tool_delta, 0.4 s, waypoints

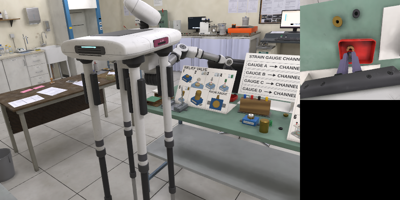R 549 625 1781, -1 100 1, 84 1 -55, 11. Base. Camera 696, -2 35 94, 100 7 0

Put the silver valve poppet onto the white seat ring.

R480505352500499479496
